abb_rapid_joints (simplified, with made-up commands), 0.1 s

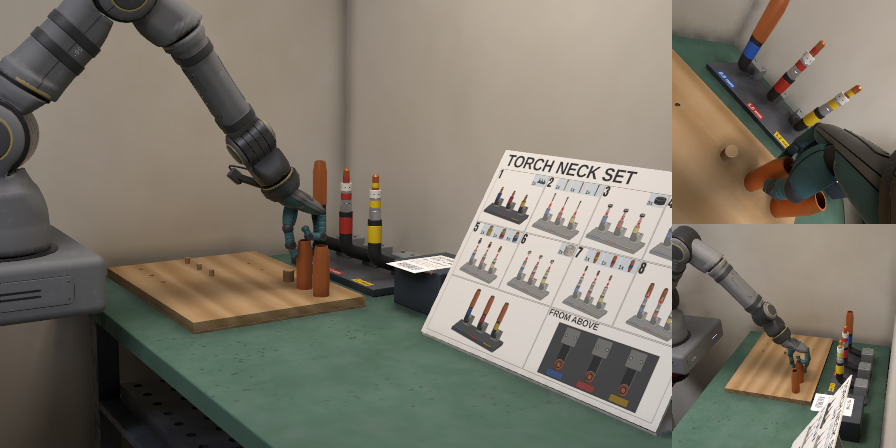R joints 21 33 23 112 87 -8 -97, 543 12 82, 0 0 -100, 100 3 0, 15, tips 13 20 105, 13 57 106, 6 37 62. Torso joints 570. Base. Camera -169 -1265 396, 51 84 -18, 86 -52 1
MoveAbsJ [21.0,33.4,23.2,111.9,86.9,-8.2,-96.5], v10, fine, tool0;
g_MoveTo 14.6;
Set_thumb [12.6,19.7,104.7];
Set_index [12.5,56.9,105.6];
Set_middle [5.7,37.0,61.6];
Set_torso [570.3];
Set_base [0.0,0.0,0.0];

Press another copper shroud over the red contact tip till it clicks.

MoveAbsJ [21.1,33.5,23.2,111.9,86.8,-8.2,-96.5], v10, fine, tool0;
g_MoveTo 0.0;
Set_thumb [13.6,31.9,101.8];
Set_index [14.4,45.1,102.2];
Set_middle [5.7,37.0,59.6];
